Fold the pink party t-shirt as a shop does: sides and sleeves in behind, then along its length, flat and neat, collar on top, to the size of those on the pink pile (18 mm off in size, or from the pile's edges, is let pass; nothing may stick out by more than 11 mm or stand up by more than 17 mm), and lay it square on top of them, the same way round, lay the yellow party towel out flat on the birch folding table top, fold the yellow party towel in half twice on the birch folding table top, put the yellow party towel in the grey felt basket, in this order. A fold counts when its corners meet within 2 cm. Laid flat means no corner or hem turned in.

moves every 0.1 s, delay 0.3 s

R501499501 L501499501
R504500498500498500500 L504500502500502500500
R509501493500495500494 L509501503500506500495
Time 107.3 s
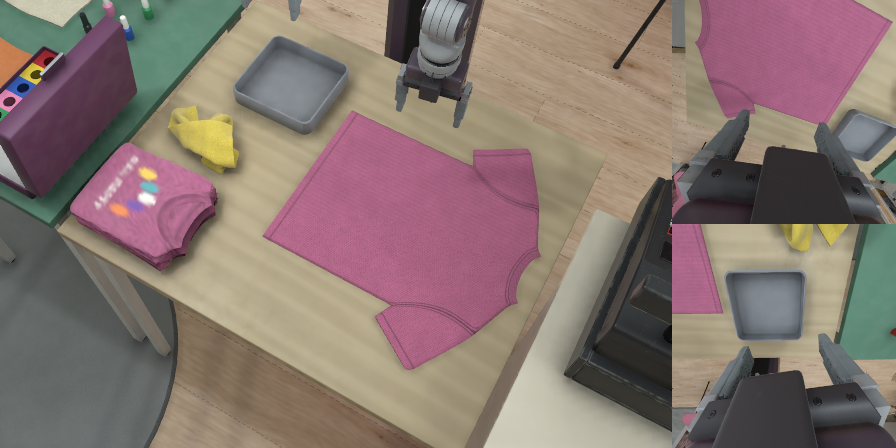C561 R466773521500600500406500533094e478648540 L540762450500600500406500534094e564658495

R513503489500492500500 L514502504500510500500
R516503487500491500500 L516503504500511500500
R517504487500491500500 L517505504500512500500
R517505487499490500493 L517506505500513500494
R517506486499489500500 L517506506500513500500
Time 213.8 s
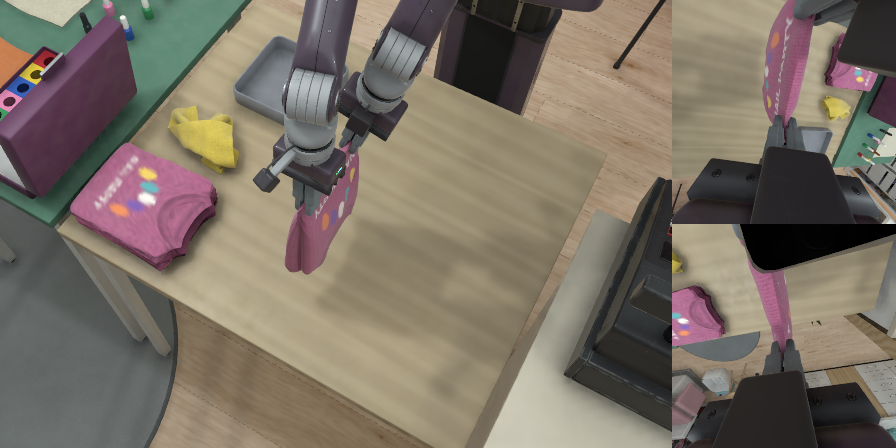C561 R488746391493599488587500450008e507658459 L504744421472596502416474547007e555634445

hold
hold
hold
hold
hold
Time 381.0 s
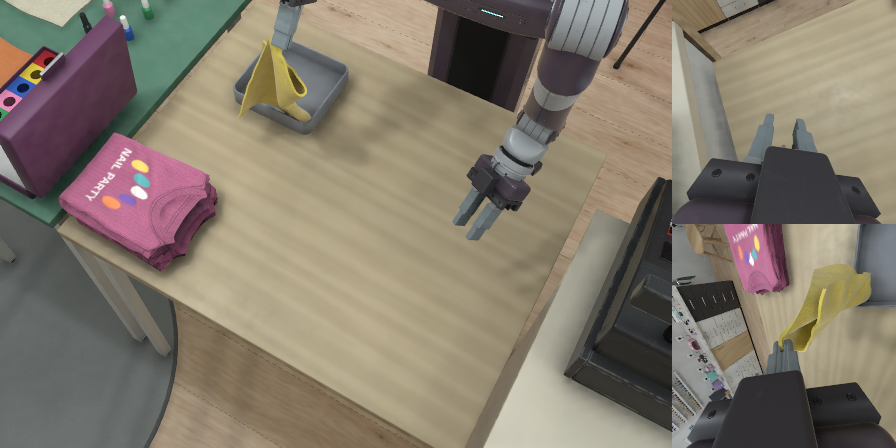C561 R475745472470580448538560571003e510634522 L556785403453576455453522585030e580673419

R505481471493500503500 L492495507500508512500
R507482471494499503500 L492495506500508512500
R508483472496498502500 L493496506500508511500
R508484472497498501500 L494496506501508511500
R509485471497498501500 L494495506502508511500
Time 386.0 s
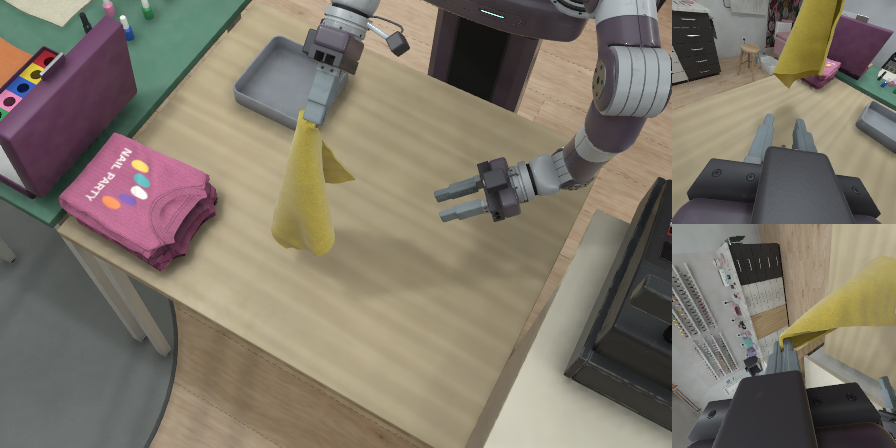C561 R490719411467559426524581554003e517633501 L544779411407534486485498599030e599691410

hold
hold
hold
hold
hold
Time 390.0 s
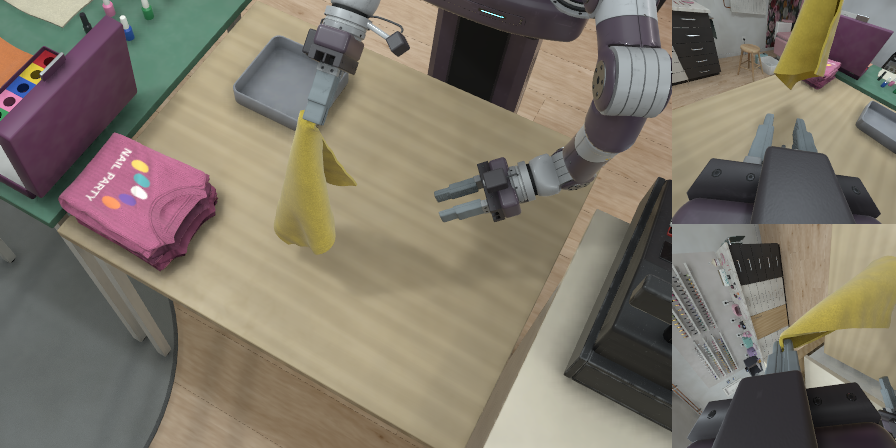C561 R490719411467559426524581554003e517633501 L544779411407534486485498599030e599691410

hold
hold
hold
hold
L489493502500503499500
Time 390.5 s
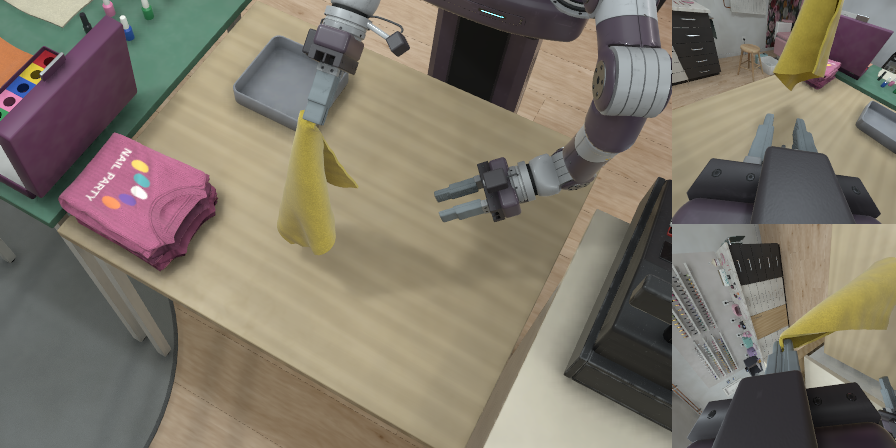C561 R490719411467559426524581554003e517633501 L544779411407534486485498599030e599691410

L477487502499506498500
L469484503499508497500
L467483503499509497500
L466484504499510497500
L466485505499511498500
L467488507499512497500
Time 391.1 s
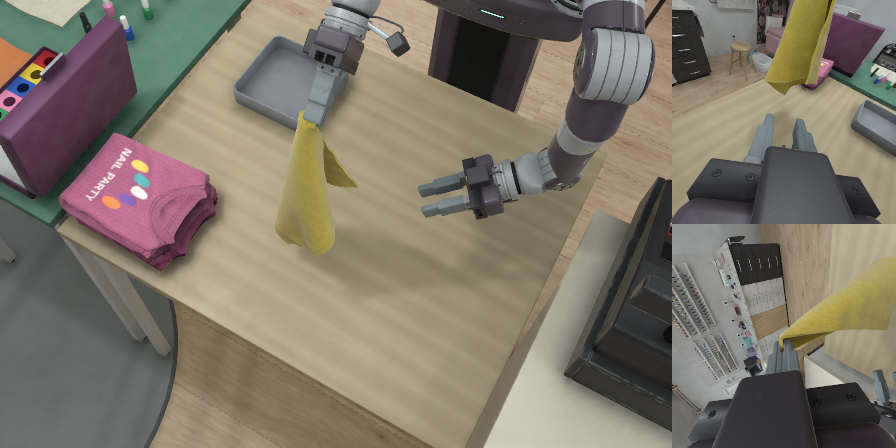C561 R490719411467559426524581554003e517633501 L535774411407537494494499600030e590685411

L469491508500512497505
L471494509499511497500
L474497510499510497500
L477501510499506498500
L480504510500503499500
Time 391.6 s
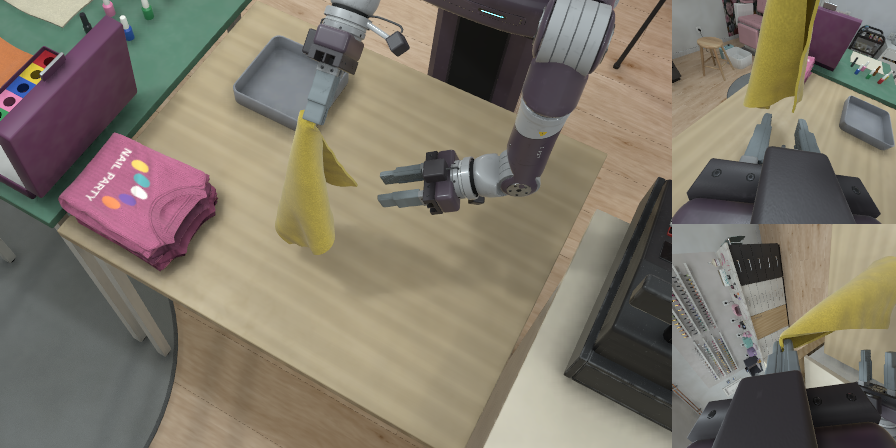C561 R490719411467559426524581554003e517633501 L517768414410542513514500599035e576676417

L483506509500502499500
L486508508
L489510508500501499500
L492509507
L496505505499501500500
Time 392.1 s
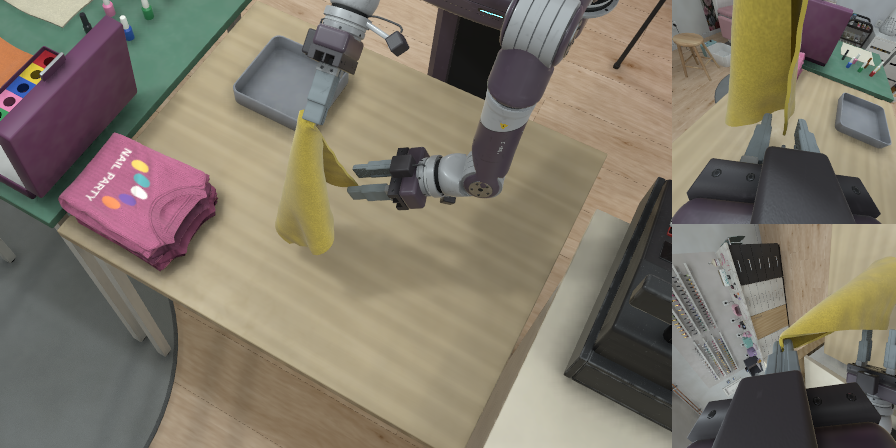C561 R490719411467559426524581554003e517633501 L506770419413545520523500597035e566677421

hold
L501500501500500500500
hold
hold
hold
L500499501500500500465
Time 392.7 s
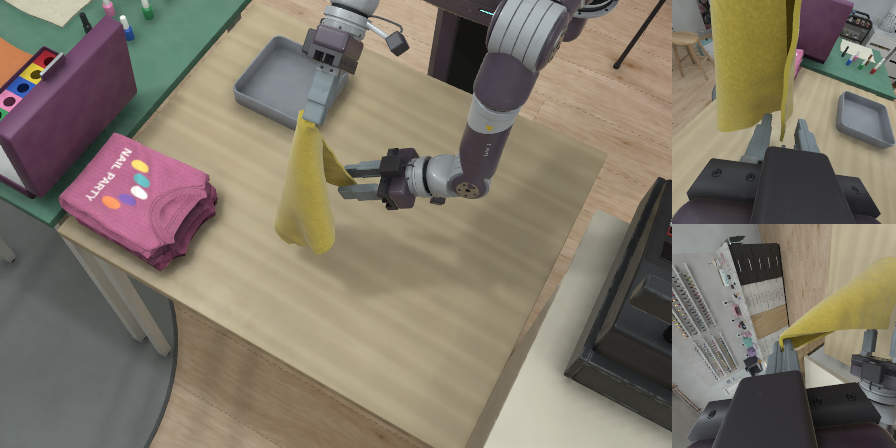C561 R490719411467559426524581554003e517633501 L503774421414545521524500597035e563680422

hold
hold
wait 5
R499499502499503497500 L503499499497499500500
R497500502499505494500 L506499497495498500500
R496500502499507493500 L507499496494498501500
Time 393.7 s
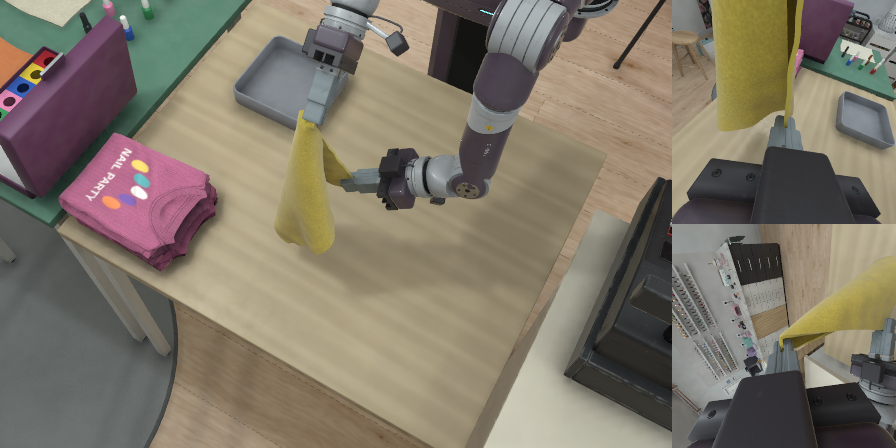C561 R490719411467559426524581554003e517633501 L503774421414545521524500597003e563681422

R496501502499507492500 L507499495493498501500
R496501503499508491500 L507499495493498500500
R496501503499508491500 L508499495493498500500
R496501503499509491500 L508499495493497500500
R495501502498509491500 L508498494492497500500
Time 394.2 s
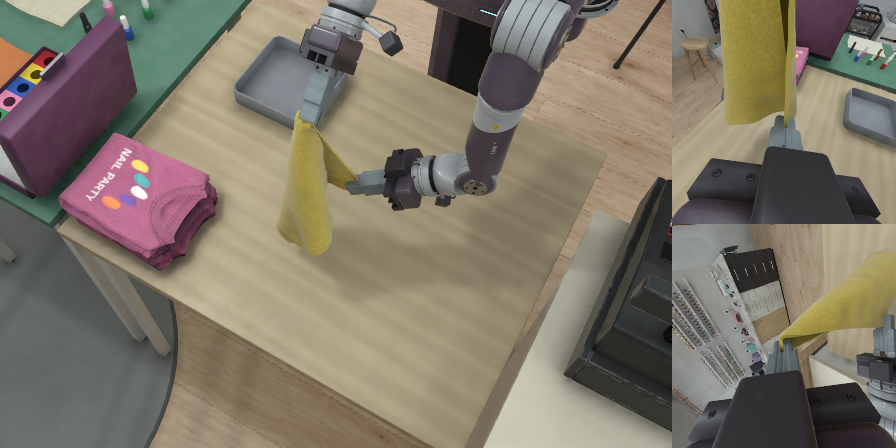C561 R489719412466562429537578550003e516633501 L505774419413546515521508597003e564679422

R496502502498509490500 L508498493492498499500
R496502502498510490500 L509498493492498499500
R496502503498510489500 L509497493492498499500
R496502503498510489500 L509497493492498499500
R496503503498511489500 L509497493491497499500
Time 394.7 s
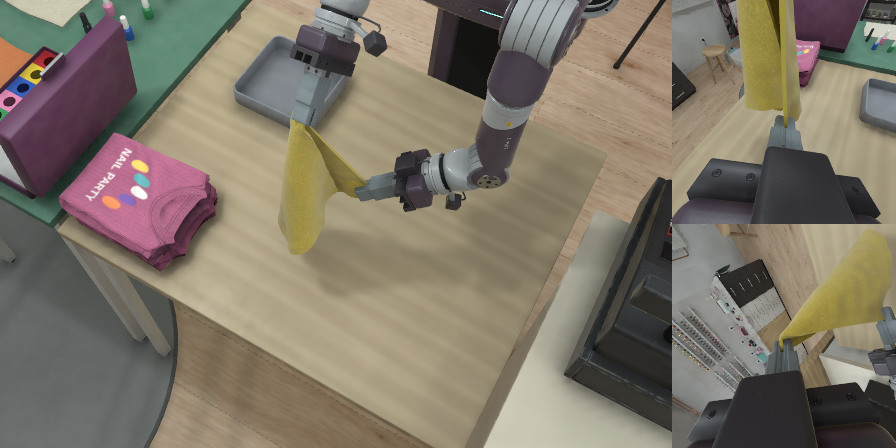C561 R486720412466566432557571541003e515633500 L509773415413548506517520596003e566677421

R496503502498511489500 L509496493491497499500
R496503502498511488500 L509495492491498498500
R496503502498512488500 L510495492492498498500
R496503502497512488500 L509495491491498498500
R497503502497512488500 L509494491491498498500
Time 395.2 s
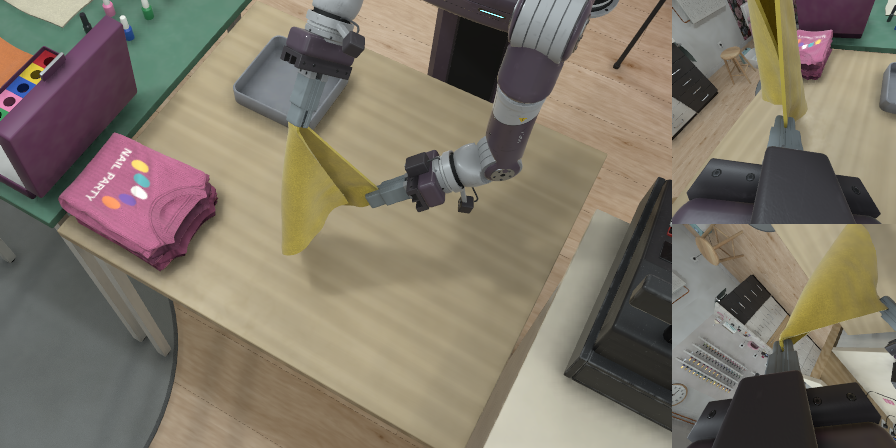C561 R484722413467570437576559526003e514632499 L514772411413550494514534593003e569675421

R497503502497512488500 L509494492491497497500
R497504502497513487500 L510493491492497497500
R497504501497513487500 L509493491492498497500
R497503500497513487500 L509492490491498497500
R497504500497513487500 L508491490491498496500
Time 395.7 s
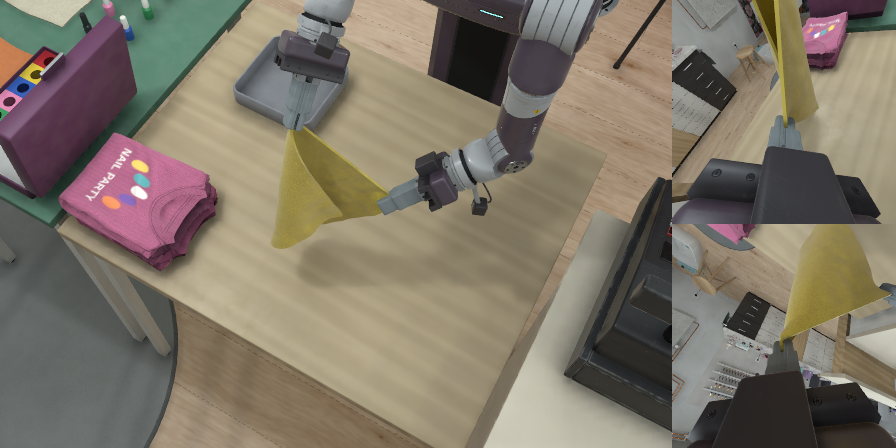C561 R482725413470575440591541505003e512632497 L519769406416552483512548587003e571671422

R497504501496514487500 L508490490492498496500
R497503501496514487500 L507490490492498496500
R497503500496514487500 L507490490492498496500
R497504499496514486500 L507490490492497496500
R497504499496514486500 L506490489493497496500
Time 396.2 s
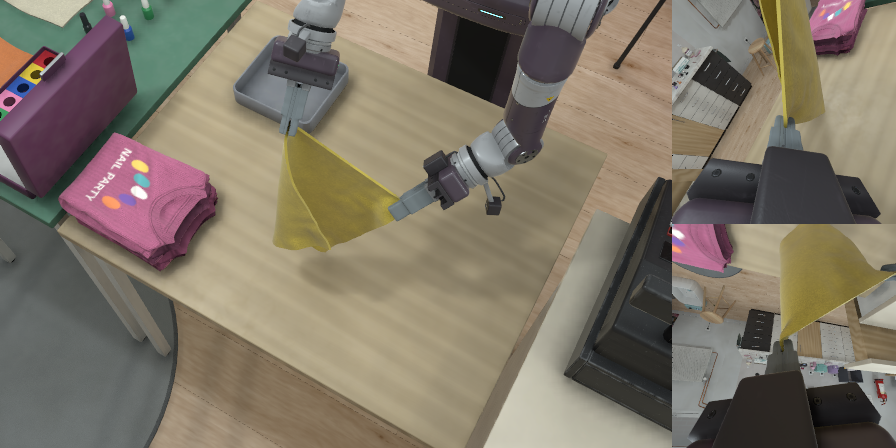C561 R480728413474578443596518481003e510633494 L523765400420554473513559580003e574666423

R498504499496514486500 L505489489493498495500
R498503498496513487500 L504488490493498495500
R498503498496513487500 L504488491493498495500
R497503499496514487500 L504488490493499495500
R497503498496514486500 L503488489494499495500
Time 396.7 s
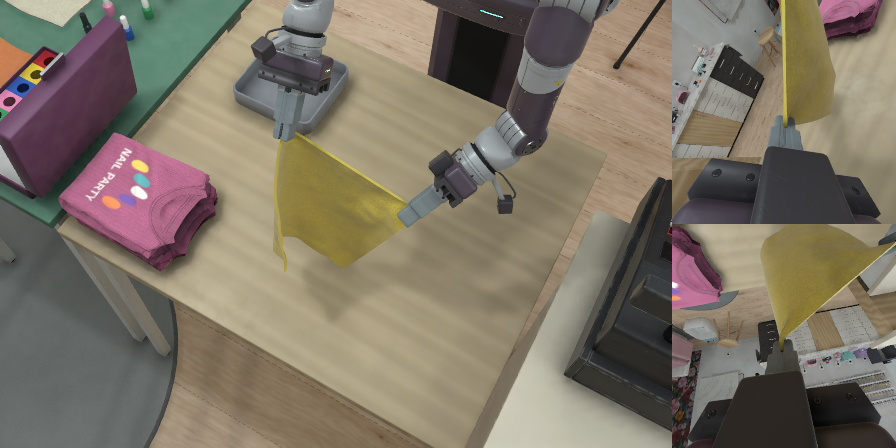C561 R478730412479580444589492456003e507633492 L526760394426555463515568572003e575660426

R497502497496514486500 L502488489494498495500
R498503497496513486500 L501488490494498495500
R497502497496513487500 L501488491495499495500
R497501497496513487500 L501488491495499495500
R497502497496513487500 L500488490495499495500
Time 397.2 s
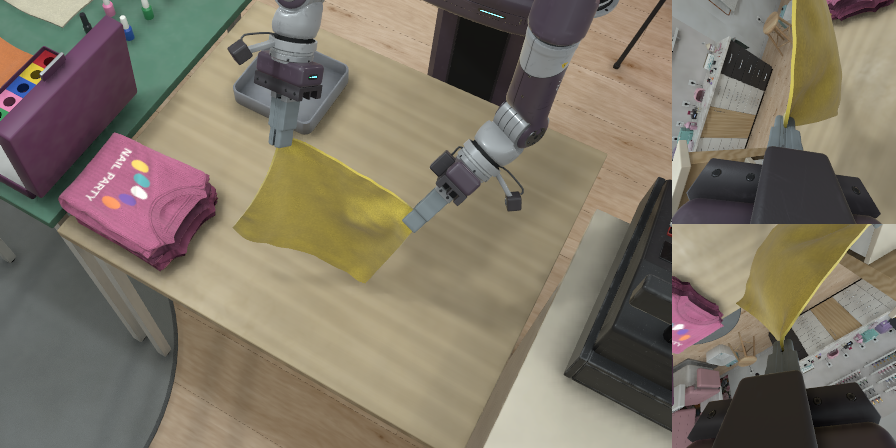C561 R477733411484580443571469437003e504635489 L528755389432557454519574564003e575654429

R497502496496513487500 L499489490495499495500
R496502496496513487500 L498489491496499496500
R496502496496513487500 L498489491496499496500
R496501496495512488500 L498489491496499496500
R496501496495511489500 L498490492496499496500
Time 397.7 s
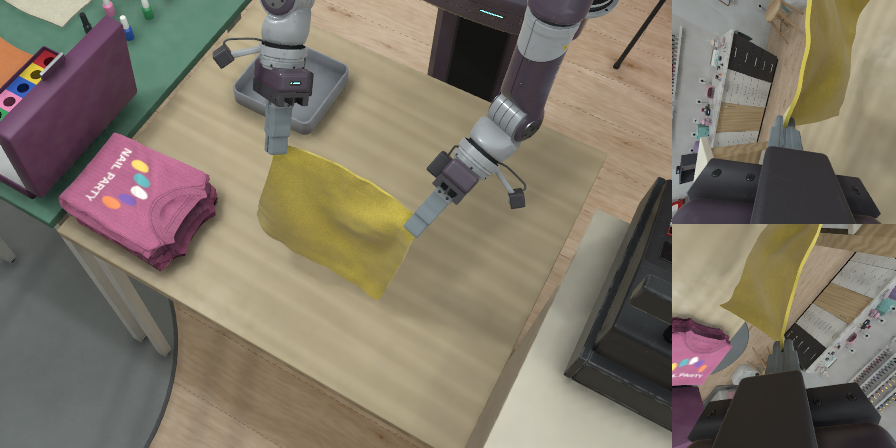C561 R475734408489579440545450426003e501637487 L528749383438559448525577558003e575650433

R496501496496512489500 L497490492497499496500
R496502496496512488500 L496490493497499496500
R495501496496511488500 L496491493497499496500
R495501497496510489500 L496492493497499497500
R496501497496510490500 L496492493498499497500
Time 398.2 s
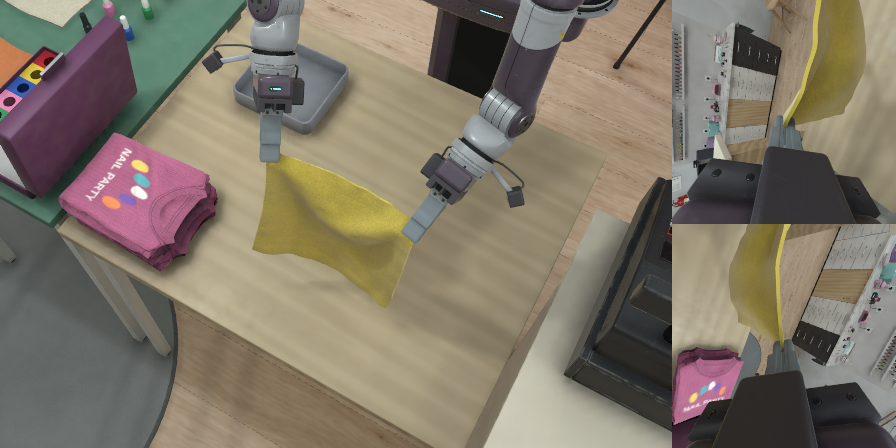C561 R473736406493577437515438423003e498639486 L527744378443560444529579554003e574647436

R496501496496510490500 L496493494498500497500
R495501496496510490500 L496493494498500497500
R495501497496509490500 L495494494498499497500
R495501497496509490500 L495494495498499498500
R495501497496508491500 L495495496498500498500
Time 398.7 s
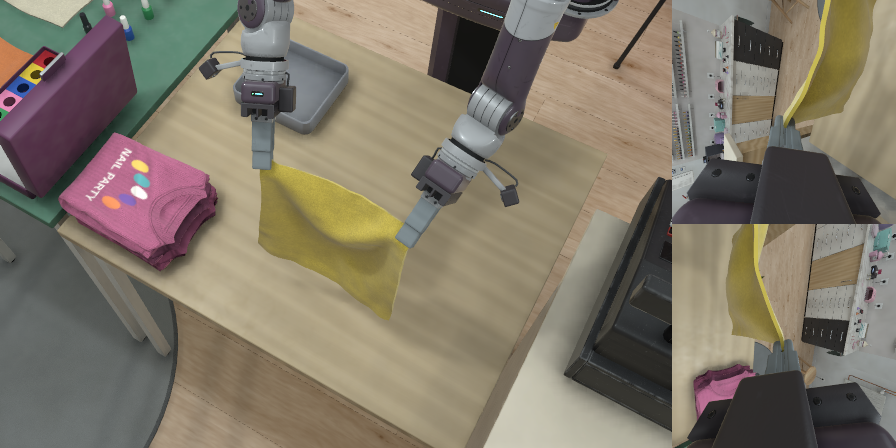C561 R470737403495574433488433427003e495642484 L524740374448561440533579551003e573645438

R496500497496508491500 L496496496499500498500
R496500498496508492500 L496497496499500498500
R495501497496508492500 L496497496
R495501497497507493500 L496498496499500499500
R496501498497506493500 L496499497
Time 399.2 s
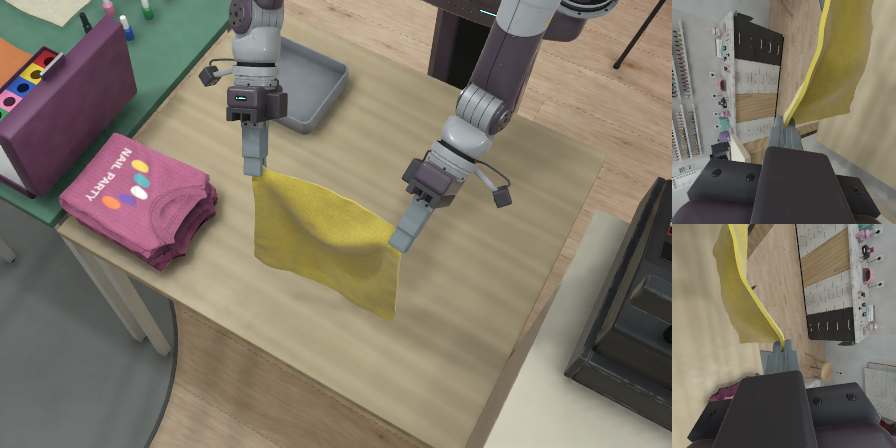C561 R468738401496570429465432435003e493644483 L521738371451561438536579550003e572645439

L498499499
hold
hold
R501499501
hold
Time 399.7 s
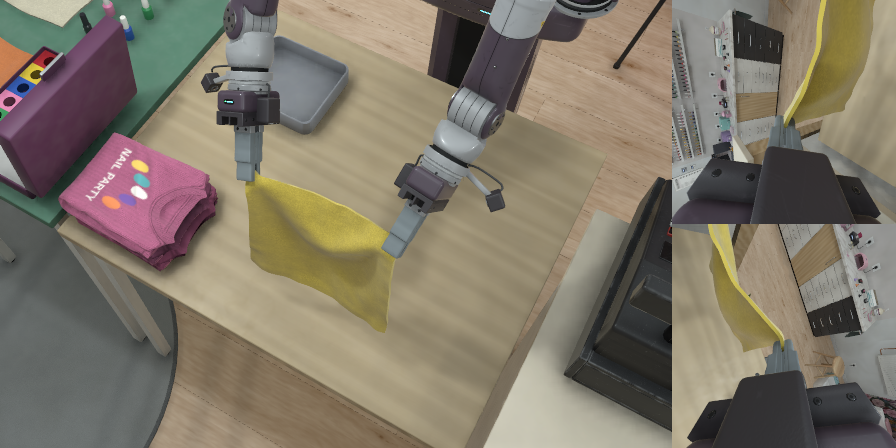C561 R465739399496567426450434444003e491646482 L519738369452562438538579549003e570646438

hold
hold
hold
hold
hold
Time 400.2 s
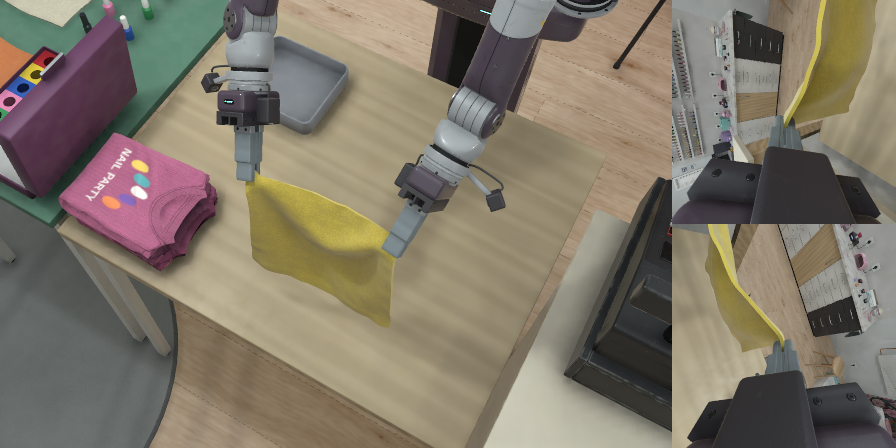C561 R465739399496567426450434444003e491646482 L519738369452562438537579549003e570646438

hold
hold
R501499501500501499500
hold
hold
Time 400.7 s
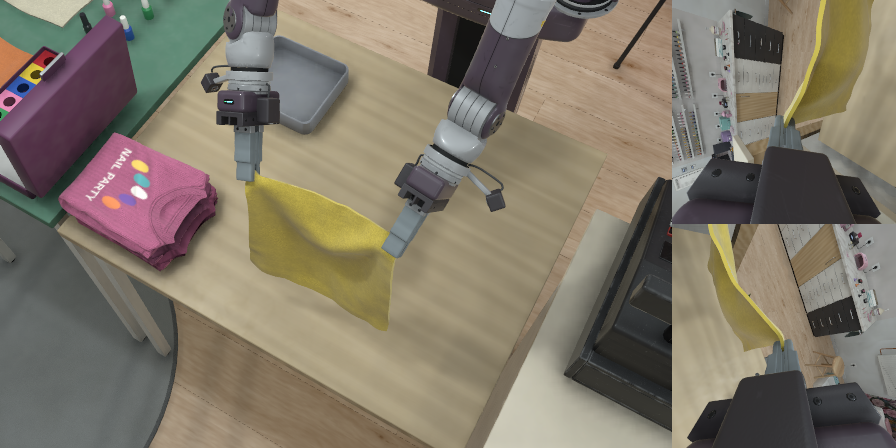C561 R465739399496567426450434444003e491646482 L519738369452562438537579549003e570646438

hold
hold
hold
R496508496 L499508494
R493517491 L498517487
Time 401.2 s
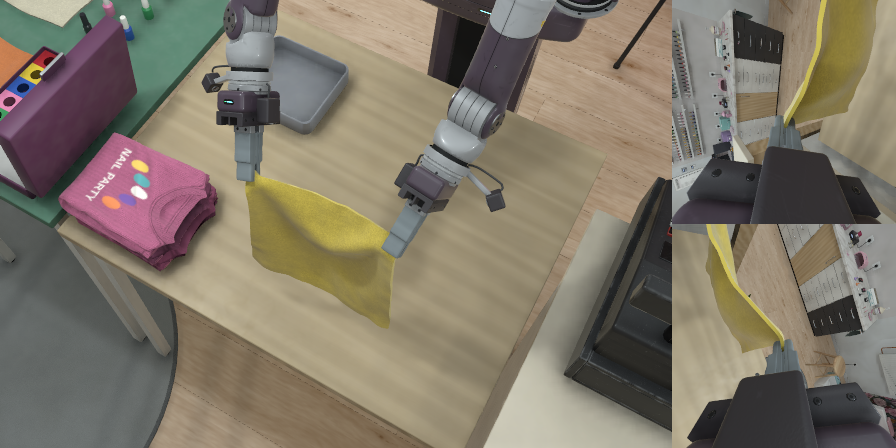C561 R465739399496567426449435444003e491646482 L519738369452562438537579549003e570646438

R492523489500501500500 L498523485
R494523491 L500523488499499500500
R498522496 L504522495
R502521502500501500500 L508522501
R510521510500501499500 L513521509
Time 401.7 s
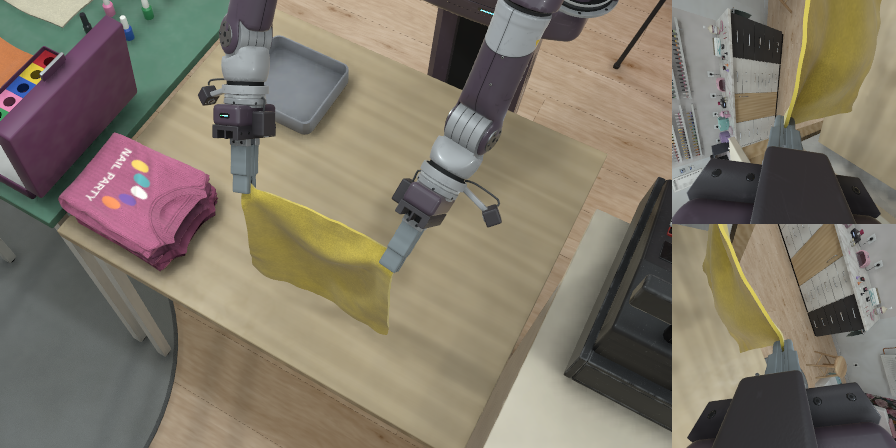C561 R463745396496567426449435444003e488652478 L518744364452562438538579549003e569652434

R516521517500500498500 L518522516
R521521523501499498500 L522520522
R523519525 L523518526
R523515528501499498500 L523515528500500499500
R523513531501499498500e500500502 L524514530e502502495
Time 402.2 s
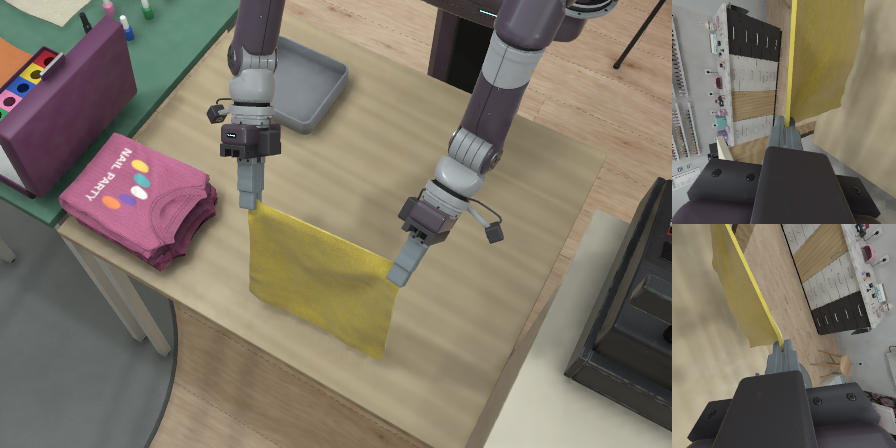C561 R466757398497567426448436444003e487659474 L523756366452561437537579549003e568659429

R522512532501499498500 L523512532501500499500
R522514532502499498500 L523514532
R521518531502499498500 L521517531501500499500
R520521531502499498500 L520521531
R518525530503499498500 L519525530501500499500
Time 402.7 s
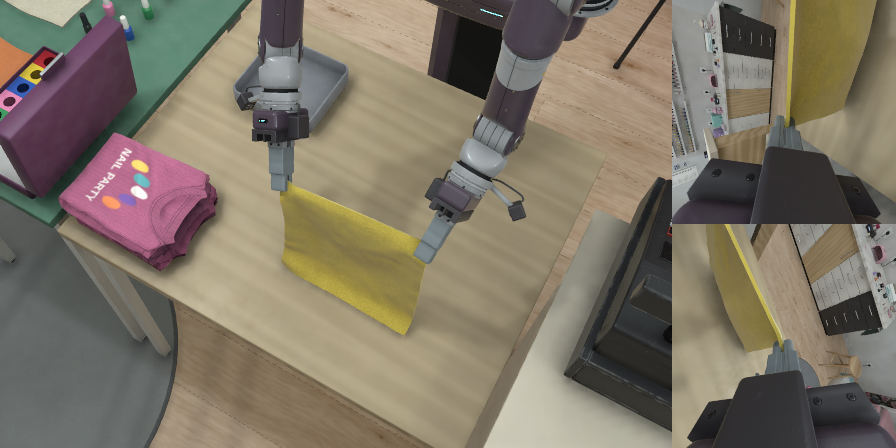C561 R478766412500569427447438442003e489659474 L535764380453562437538578549003e569661428

R516527529503498498500 L518527529502500499500
R516529529503498499500 L518529529
R516530528502499499500 L517530529501501499500
R516530528503499498500 L517530529501501499500
R515530527503498498500 L516530528501500499500e494539492
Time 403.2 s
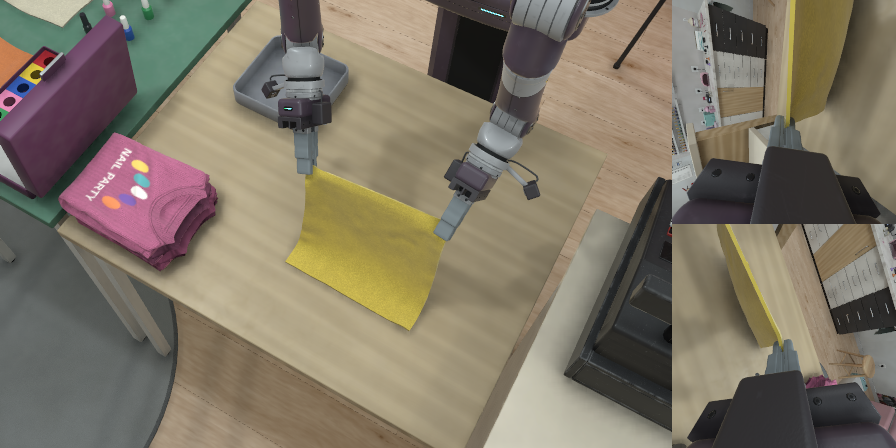C561 R488777428504572431447443438003e488666472 L545776396454564439539577551003e568671425

R515530526503498498500 L515530526501500499500
R514531526503498498500 L515530525501500499500
R514529525503498498500 L514529525501500499500
R513529525503498498500 L514529525
R513527524503499499500 L514527524501500499500
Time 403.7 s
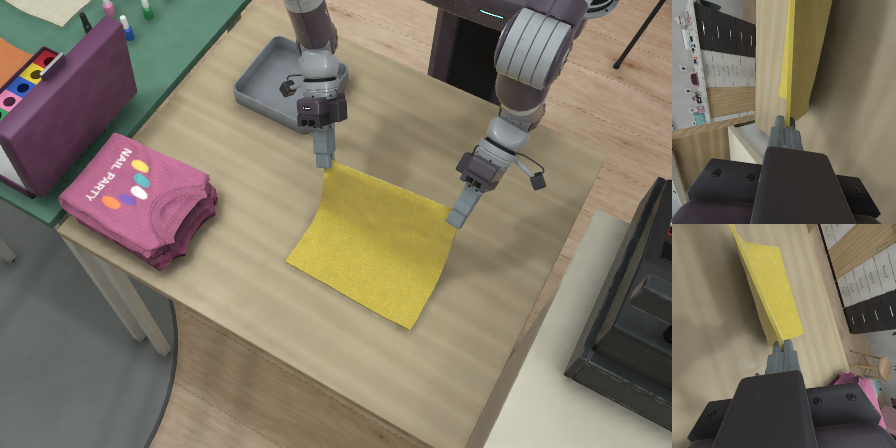C561 R496793442508575434447447434003e486681471 L553792410455566441540575553003e567691421

R513527523504499499500 L514526523
R512526522504498498500 L513526523501500498500
R512526522503498498500 L513525522501500498500
R511524521502499499500 L512523521502500498500
R511521521502499499500 L513520521
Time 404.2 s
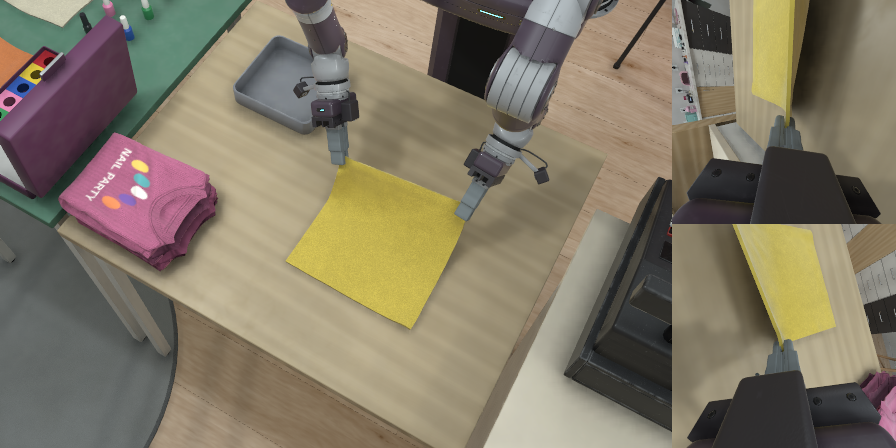C561 R503808454512577438448452430003e489695477 L560807422455568441541574554003e568711423

R512515522503499499500 L513516522
R512510521503498499500 L512512521501500499500
R511506521503498499500 L512508521
R511504520503499498500 L511506519
R507501513 L507502512
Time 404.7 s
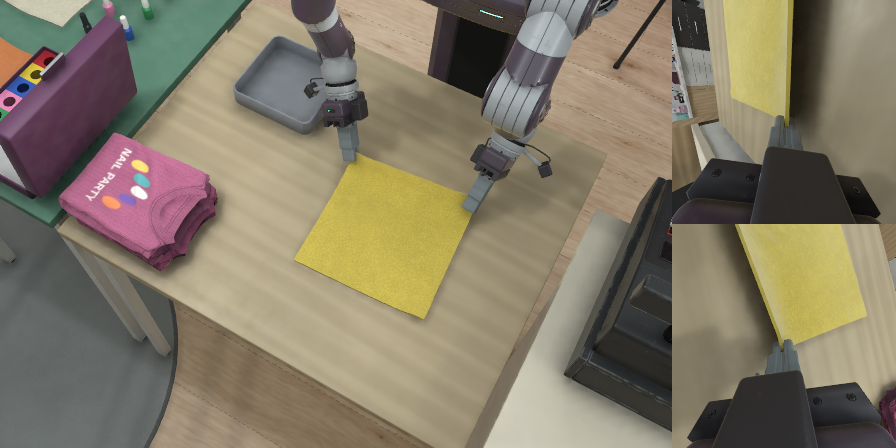C561 R509820465516580442448456426003e490707483 L566819433457570443542572555003e569726428

hold
R500499501500499500500
L500500500
R499499500500500500500
hold
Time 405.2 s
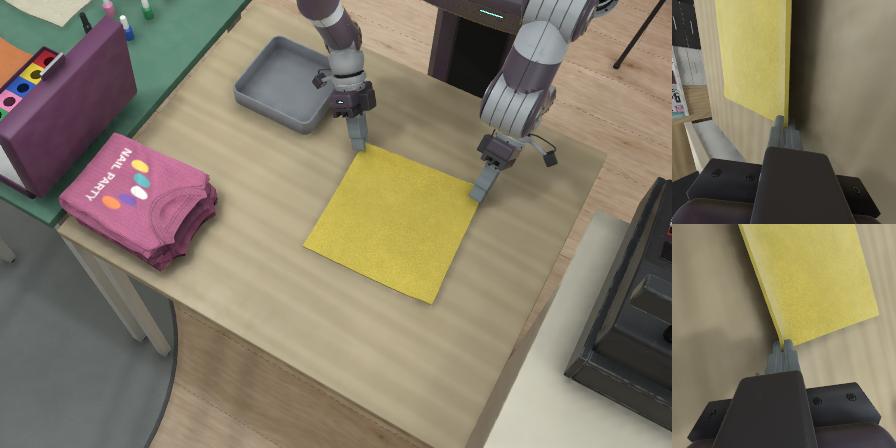C561 R513822473518581445449460424003e491709486 L570821440457571443543571556003e570733432

hold
R500499500500500500514 L501499500500500500515
R500499500501499500513e502496504 L501499500501501500513
Re502495506 L500499500501501499500
R500498502501499500500 L501499501502500499500
R499498508504498499500e497493505 L503498506503500498500
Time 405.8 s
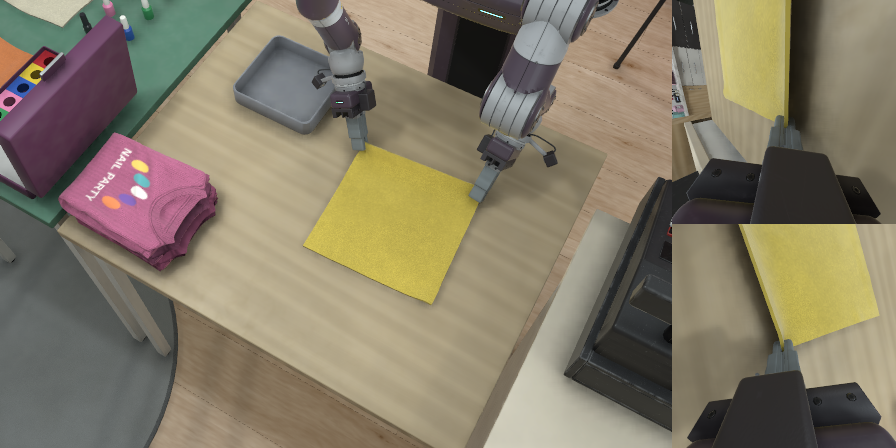C561 R513822473518581445449460424005e491709486 L570822441457571443543571556014e570733432

R499497512506497498500e494489507 L507497510504499497500e499497500
R499496515507496498500 L509496514505499496500
R499495515508496499500 L510496516505499496500
R499492510508495501500 L509495515505499496500
R500489504507494502500 L508495511505499496500
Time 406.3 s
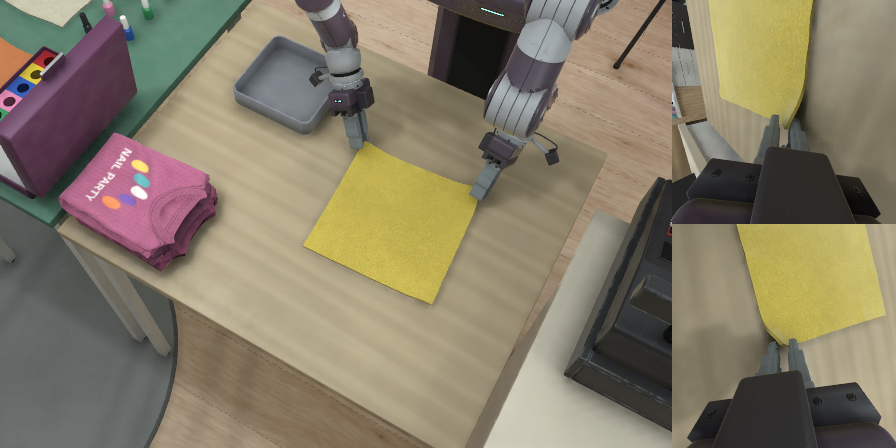C561 R513821475521584450451464420016e490705489 L571821442459574447545567559016e571731431

R501486501506493503500e509477495 L505495506505499497500e496496500
R501485500506492503500 L503495503504499497500
R502489500504489501500 L501495502504499497500
R502494500502484498500 L500495501504499497505
R502497500501482497500 L499495501505499497500
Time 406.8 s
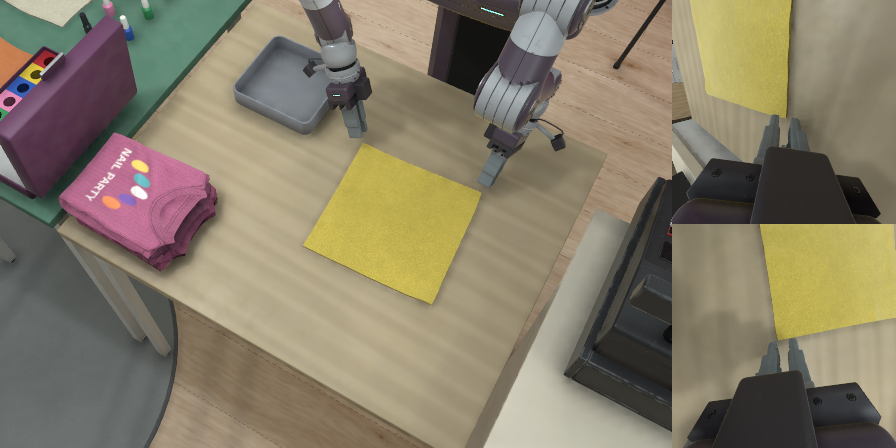C561 R512817479524590463460474412016e490696488 L575819448465581453548558566016e567728432

R502497501501481498500 L499494500505499496500
R503497501501481498500 L499494500504499497500
R502497501501481498500 L500494501504499497500
R503498501501482499500 L500494500505499497500
R503498501501482499500 L500494500505499497504
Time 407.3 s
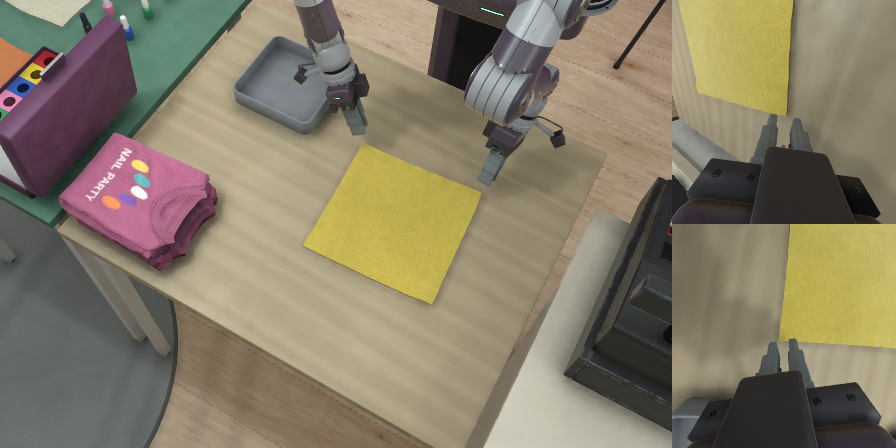C561 R513813479533591475485479403016e488691486 L575816449471587460550550571021e562721431

R503497500500481499500 L500495500504499497500
R503497501500481499500 L499495500504499497500
R503497500500481500500 L499495500504498497500
R503497500501482500500 L499495501505498497500
R502498500500482500500 L499496500504499497500
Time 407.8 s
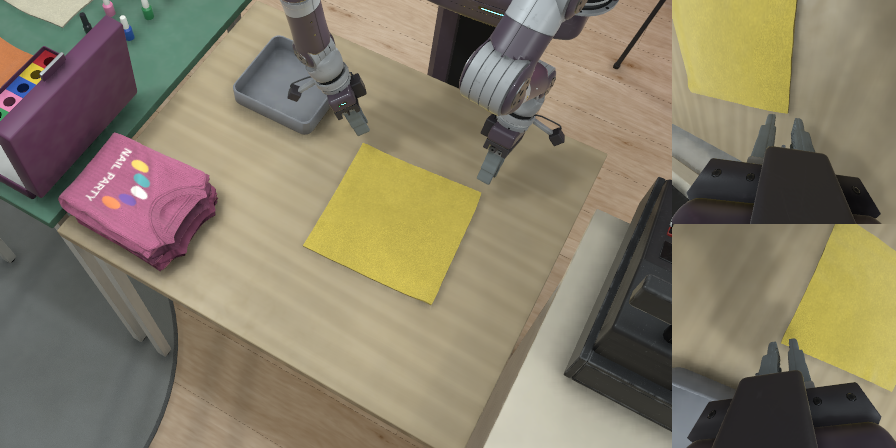C561 R513812479542590489518480404016e485690480 L575814449477591466551541576025e559713430

R503498501500481500500 L500497500504499497500
R502498500500481501500 L500498500504499497500
R502498500499481501500 L499498500503499498505
R502498500499481501500 L499498499503499499500
R502498500499481501500 L499498499503499499500
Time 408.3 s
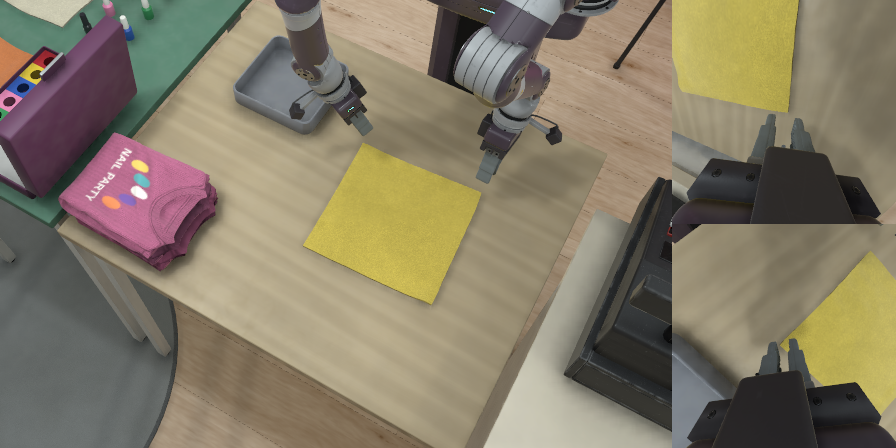C561 R514811479543590503550480416016e487689473 L574812448482595473551532580025e556705429

R502498499499481501500 L499498499502499498500
R502498500499482502522 L499498500502500498500
R501498500498482502500 L499498500503500499500
R501498499498481502500 L499498500503499499500
R501499499497481502500 L499499499502499498500
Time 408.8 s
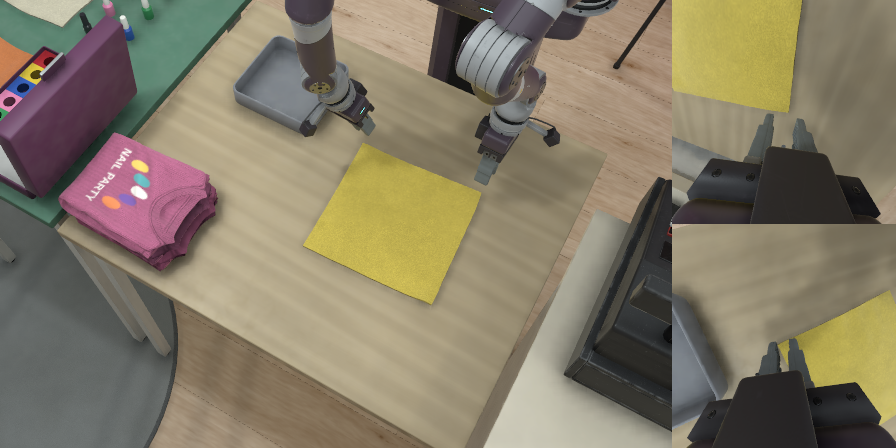C561 R514811478538591516576479438016e492688467 L573811448486596478551526582030e556701429

R502499499497481502500 L499499499502499498500
R501499499497482501500 L499498499502499499500
R501499499497481502500 L499498499503499499500
R501499499497481502500 L499498499503499499500
R500498498496482502500 L498498498502499498504
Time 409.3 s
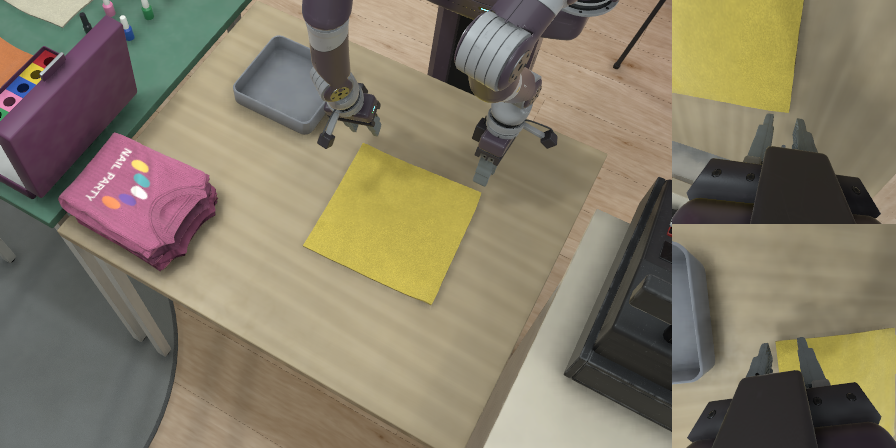C561 R515810477528593523593480468038e499686464 L573811447489598482550521584030e555697428

R500499498496482502500 L498498499502500498500
R500499498496482502500 L498499499503500499500
R500499498496481501500 L499499499503499499500
R500499497495481501500 L499499498502499499500
R500500498495482501500 L498498498502499498500
